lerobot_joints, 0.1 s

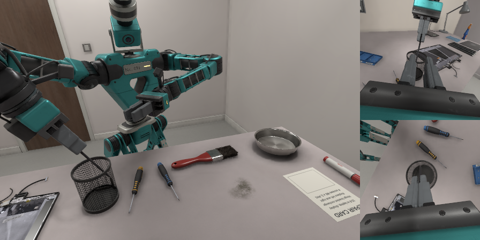R joints -41 117 38 73 -44 92 -95, 443 -421 174, -5 43 -90, 100 9 -1, 5. L joints 88 6 -99 98 -18 -15 -74, 409 -255 179, 22 -97 -9, -98 -22 0, 20. Torso joints 140. Camera 846 -504 369, -64 65 -41, 73 68 -7
{"right_j1.pos": -41.4, "right_j2.pos": 116.6, "right_j3.pos": 37.6, "right_j4.pos": 73.0, "right_j5.pos": -43.6, "right_j6.pos": 92.2, "right_j7.pos": -94.5, "right_grip.pos": 5, "left_j1.pos": 88.1, "left_j2.pos": 6.1, "left_j3.pos": -99.1, "left_j4.pos": 97.7, "left_j5.pos": -17.6, "left_j6.pos": -14.9, "left_j7.pos": -73.7, "left_grip.pos": 21, "t1.pos": 140.0}

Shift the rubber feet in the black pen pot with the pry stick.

{"right_j1.pos": -41.4, "right_j2.pos": 116.7, "right_j3.pos": 37.6, "right_j4.pos": 72.8, "right_j5.pos": -43.5, "right_j6.pos": 92.3, "right_j7.pos": -94.5, "right_grip.pos": 0, "left_j1.pos": 88.1, "left_j2.pos": 6.1, "left_j3.pos": -99.1, "left_j4.pos": 97.7, "left_j5.pos": -17.6, "left_j6.pos": -14.9, "left_j7.pos": -73.7, "left_grip.pos": 21, "t1.pos": 140.0}
